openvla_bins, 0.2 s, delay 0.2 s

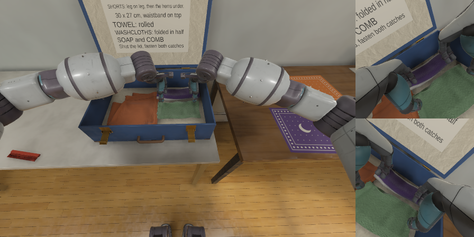R 87 -130 727, -1 67 74, -8 -74 67, 49, tips 21 24 153, 30 93 155, 6 93 154. L -83 -131 726, 8 66 75, -5 75 -66, 49, tips 21 -24 153, 30 -93 155, 6 -93 154. Base. Head 0 54. Camera 625, 0 -58 -81

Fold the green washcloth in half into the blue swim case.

128 128 127 128 128 128 107 128 127 128 128 128 128 128 128 128 128 130 128 128 128 128 105 128 128 128 128 128 128 128 128 128 128 128 128 128 128
